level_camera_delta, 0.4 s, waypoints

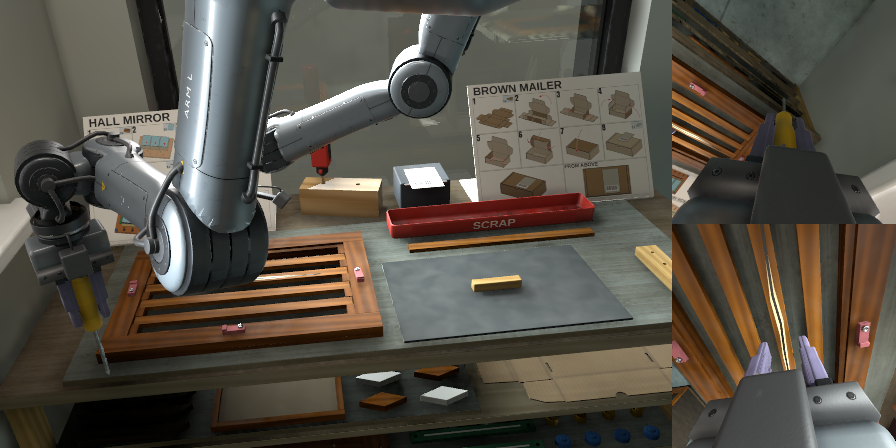R -213 603 1008, 0 100 0, -7 0 100, 42. L -375 484 696, 0 100 0, -84 0 -54, 27. Base. Camera 671, -3 47 88, 100 6 0

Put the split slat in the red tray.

R499535499500500500460 L500500500500500500473 B500500500
